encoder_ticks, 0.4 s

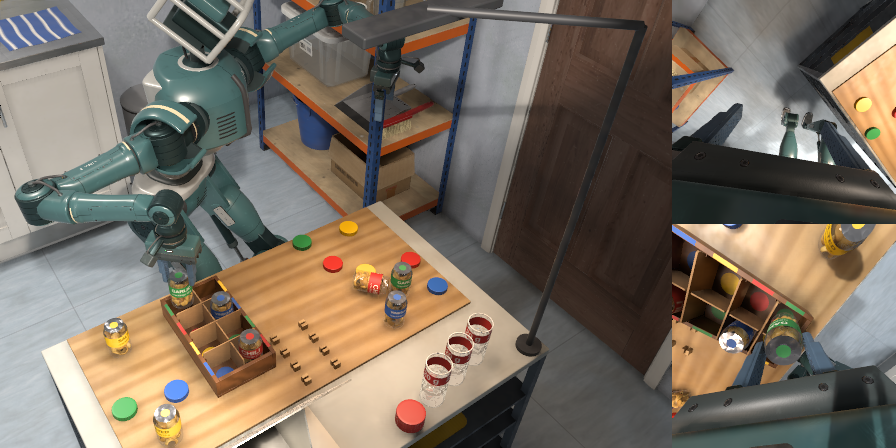R joints 99 125 -90 135 -88 98 -89, 191 -460 153, 1 0 -100, -99 -17 -1, 51. L joints 114 52 -100 98 -74 97 -134, 461 264 253, 0 0 -100, 0 -100 0, 110. Torso joints 334. Base. Camera 842 -1372 1292, -22 71 -67, 94 33 4
3174,3465,1024,3587,1041,3163,1039,51,3345,2643,910,3164,1203,3151,519,110,334,0,0,2048

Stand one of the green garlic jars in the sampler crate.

3126,3471,920,3586,957,3042,1034,49,3345,2644,910,3164,1203,3151,518,110,334,0,0,2048
